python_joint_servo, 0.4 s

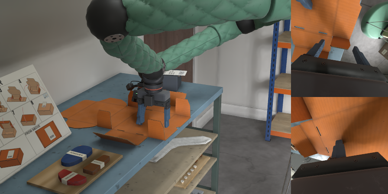R joints 68 9 -98 78 85 -53 53, 727 244 17, -10 41 -91, 21 -88 -42, 0. L joints 88 57 -122 119 70 -61 -10, 600 302 72, 0 0 -100, -97 -24 0, 90. Torso joints 860. Base. Camera -385 1430 724, 63 -69 -35, -75 -67 -2
right.servo_j([1.180, 0.159, -1.716, 1.361, 1.483, -0.930, 0.924])
right.gripper.move(0.000)
left.servo_j([1.530, 1.002, -2.131, 2.073, 1.230, -1.068, -0.166])
left.gripper.move(0.090)
torso.move(0.860)
base.move(0.000, 0.000, 0.000)

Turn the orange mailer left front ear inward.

right.servo_j([1.169, 0.156, -1.717, 1.349, 1.480, -0.925, 0.916])
left.servo_j([1.523, 0.986, -2.120, 2.030, 1.253, -1.062, -0.196])
